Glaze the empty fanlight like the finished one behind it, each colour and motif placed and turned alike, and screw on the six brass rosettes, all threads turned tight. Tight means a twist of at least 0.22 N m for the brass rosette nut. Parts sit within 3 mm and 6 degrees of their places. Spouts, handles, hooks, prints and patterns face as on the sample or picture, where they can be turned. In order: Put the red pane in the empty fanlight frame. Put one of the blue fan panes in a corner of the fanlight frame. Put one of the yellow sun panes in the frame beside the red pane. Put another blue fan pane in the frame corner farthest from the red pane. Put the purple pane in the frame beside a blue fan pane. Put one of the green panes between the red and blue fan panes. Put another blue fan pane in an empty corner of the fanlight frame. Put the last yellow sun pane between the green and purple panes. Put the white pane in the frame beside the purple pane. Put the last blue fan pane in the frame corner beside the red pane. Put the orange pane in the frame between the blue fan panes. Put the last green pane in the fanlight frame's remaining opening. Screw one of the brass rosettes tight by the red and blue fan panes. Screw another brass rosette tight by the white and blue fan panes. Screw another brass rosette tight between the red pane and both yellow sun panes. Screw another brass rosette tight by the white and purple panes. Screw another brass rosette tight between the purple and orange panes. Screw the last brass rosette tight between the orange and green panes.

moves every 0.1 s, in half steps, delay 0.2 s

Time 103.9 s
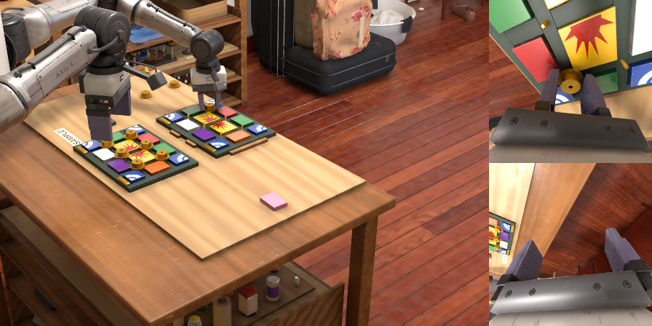C529 R438660571500600500481500402094e387635512 L473737754500600500407500463034e400666781

L500500500500374500500
L500500500500374500500
L500500500500374500500
L500500500500376500500e501498502
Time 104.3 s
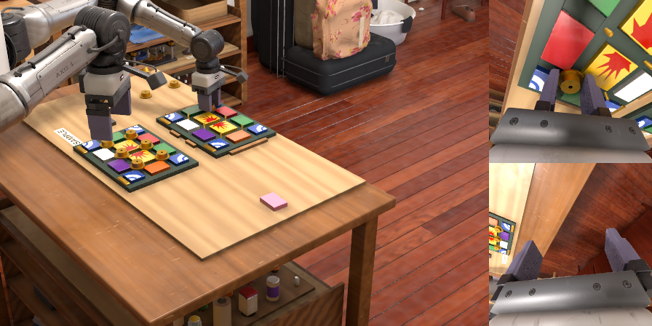C529 R438660571500600500481500402094e387635511 L473737754500600500471500404034e400666781

L500500500500376500500
L500500500500374500500
L500500500500374500500e499498503
L500500500500374500500
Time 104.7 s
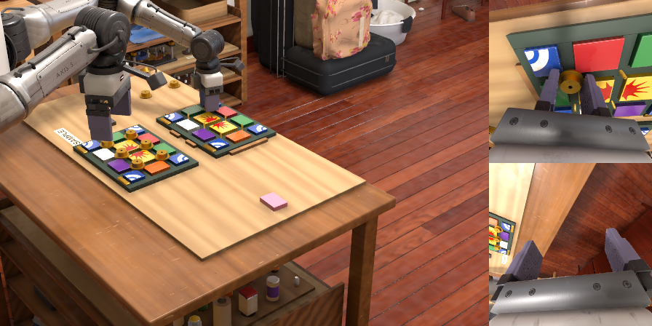C529 R438660571500600500481500402094e387635512 L473737754500600500557500418034e400666781

L500498500499376498500
L500500500500376500500e498498501
L500502500500378500500
L502500499500388500500
